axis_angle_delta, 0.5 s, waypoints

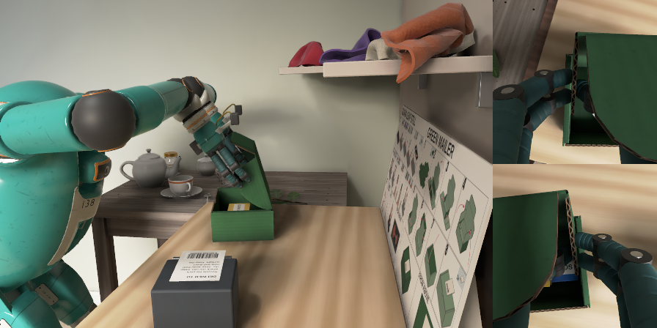R 537 -124 958, 58 0 -82, -1 -100 -1, 0, tips 0 -7 144, 12 6 146, -12 7 146. L 532 69 959, 58 1 -82, 2 -100 0, 0, tips 0 6 144, 12 -9 145, -12 -8 146. Base. Camera 595 -1070 1192, -5 98 -21, 100 4 -4

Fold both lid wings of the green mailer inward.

right position: 1.9 0.9 -3.0; rotation: -0.01 -1.00 0.00 20.3; gripper: 0.0; thumb: 0.0 1.8 -1.0; index: 0.0 -1.4 -0.7; middle: 0.0 -1.6 -0.8
left position: 1.7 0.8 -2.9; rotation: 0.01 -1.00 0.02 20.0; gripper: 0.0; thumb: 0.0 -2.1 -1.3; index: 0.0 1.4 -0.7; middle: 0.0 2.0 -1.0
base: 0.0 0.1 0.0
